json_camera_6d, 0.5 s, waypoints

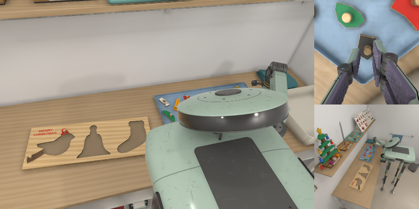R 568 1 1332, -7 70 71, 49 -60 63, 19. Base. Camera 976, 6 -70 -72
{"arm": {"position": [0.568, 0.001, 1.332], "rotation": [-0.868, -0.393, 0.303, 0.492, -0.599, 0.632], "gripper": 0.019}, "base": [0.000, 0.000, 0.000]}

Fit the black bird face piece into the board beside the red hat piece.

{"arm": {"position": [0.568, 0.017, 1.349], "rotation": [-0.864, -0.393, 0.315, 0.501, -0.599, 0.625], "gripper": 0.019}, "base": [0.000, 0.000, 0.000]}
